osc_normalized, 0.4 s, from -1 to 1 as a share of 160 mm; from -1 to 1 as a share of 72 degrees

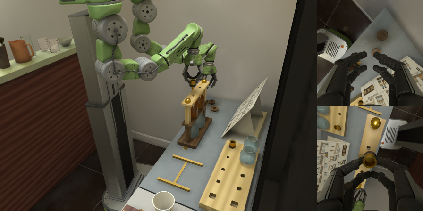R 359 125 337, 0 0 -100, -99 -11 0, 24, tips 19 -21 147, 18 20 147, -18 7 142, -18 -4 142. L 412 445 153, 0 0 -100, 85 52 0, 14, tips 18 15 147, 18 -15 147, -18 -15 146, -18 15 146. Base. Camera 557 -1038 878, -28 81 -51, 95 29 -6

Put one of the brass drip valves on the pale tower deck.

[0.000, 0.000, 0.000, 0.000, 0.000, 0.000, 0.85, 0.000, 0.000, 0.000, 0.000, 0.005, 0.006, 0.000, 0.000, 0.000, 0.000, 0.000, 0.000, -0.002, -0.001, 0.002, 0.000, 0.000, 0.000, 0.79, 0.000, 0.000, 0.000, 0.000, 0.000, 0.000, 0.000, 0.000, 0.000, 0.000, 0.000, 0.000, 0.000, 0.006, -0.037]
